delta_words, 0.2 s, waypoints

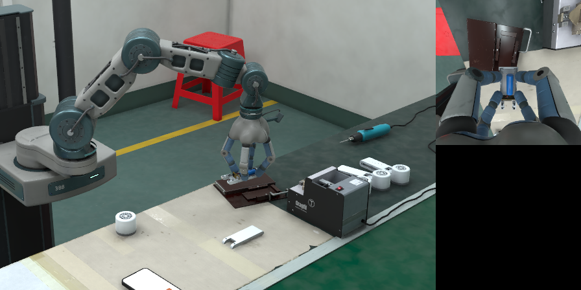R 104 862 1714, -2 100 2, -20 1 -98, 43, tips 0 -31 158, 32 0 158, 0 31 158, -31 0 158. Camera 964, 1 42 91, 100 -3 0

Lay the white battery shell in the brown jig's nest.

R right 38 down 17 away 20 cw 7 close 15t500514495i480500491m500480491r520500491
